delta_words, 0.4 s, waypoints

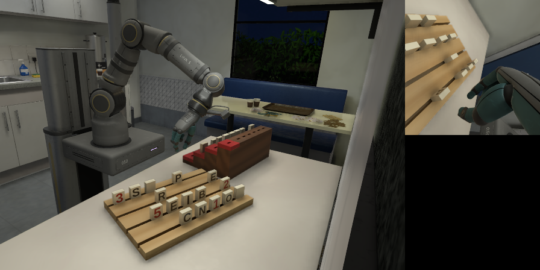R -54 296 743, -14 98 15, -71 1 -70, 10, tips 12 24 104, 13 56 105, 5 36 62. Base. Camera 1274, 1 32 95, 100 -4 0

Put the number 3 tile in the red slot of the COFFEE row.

R left 70 down 23 near 66 tipnear 5 cw 43 tipright 2t500500500i500500500m500500500 B500500500
